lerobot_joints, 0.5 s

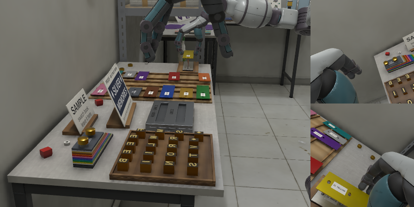R joints 20 65 13 109 62 -63 11, 636 -557 88, 4 2 -100, 100 4 4, 45, tips 21 25 154, 30 90 155, 6 90 155. L joints 61 95 -23 127 72 -70 50, 580 469 291, 0 0 -100, -98 -20 0, 119, tips 22 14 152, 30 -130 154, 6 -130 154. Torso joints 440. Base. Camera 545 1114 415, 14 -93 -34, -99 -15 0
{"right_j1.pos": 19.6, "right_j2.pos": 65.2, "right_j3.pos": 13.0, "right_j4.pos": 109.3, "right_j5.pos": 61.9, "right_j6.pos": -63.3, "right_j7.pos": 11.3, "right_grip.pos": 37, "right_thumb_x.pos": 21.3, "right_thumb_y.pos": 24.6, "right_thumb_z.pos": 153.6, "right_index_x.pos": 29.8, "right_index_y.pos": 89.7, "right_index_z.pos": 154.8, "right_middle_x.pos": 5.6, "right_middle_y.pos": 89.6, "right_middle_z.pos": 154.8, "left_j1.pos": 60.8, "left_j2.pos": 95.2, "left_j3.pos": -23.5, "left_j4.pos": 126.9, "left_j5.pos": 72.5, "left_j6.pos": -70.5, "left_j7.pos": 49.8, "left_grip.pos": 100, "left_thumb_x.pos": 21.6, "left_thumb_y.pos": 13.5, "left_thumb_z.pos": 151.9, "left_index_x.pos": 29.9, "left_index_y.pos": -129.7, "left_index_z.pos": 153.6, "left_middle_x.pos": 5.8, "left_middle_y.pos": -130.2, "left_middle_z.pos": 154.5, "t1.pos": 440.3, "forward.pos": 0.0, "left.pos": 0.0, "turn_left.pos": 0.0}

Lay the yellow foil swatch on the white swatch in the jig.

{"right_j1.pos": 18.5, "right_j2.pos": 63.8, "right_j3.pos": 12.6, "right_j4.pos": 109.0, "right_j5.pos": 60.0, "right_j6.pos": -61.7, "right_j7.pos": 11.3, "right_grip.pos": 25, "right_thumb_x.pos": 21.3, "right_thumb_y.pos": 28.8, "right_thumb_z.pos": 153.1, "right_index_x.pos": 29.8, "right_index_y.pos": 88.4, "right_index_z.pos": 154.6, "right_middle_x.pos": 5.7, "right_middle_y.pos": 88.4, "right_middle_z.pos": 154.8, "left_j1.pos": 60.8, "left_j2.pos": 95.1, "left_j3.pos": -23.4, "left_j4.pos": 126.9, "left_j5.pos": 72.4, "left_j6.pos": -70.5, "left_j7.pos": 49.8, "left_grip.pos": 100, "left_thumb_x.pos": 21.6, "left_thumb_y.pos": 13.5, "left_thumb_z.pos": 151.9, "left_index_x.pos": 29.9, "left_index_y.pos": -129.7, "left_index_z.pos": 153.6, "left_middle_x.pos": 5.8, "left_middle_y.pos": -130.2, "left_middle_z.pos": 154.5, "t1.pos": 440.3, "forward.pos": 0.1, "left.pos": -0.1, "turn_left.pos": 0.0}
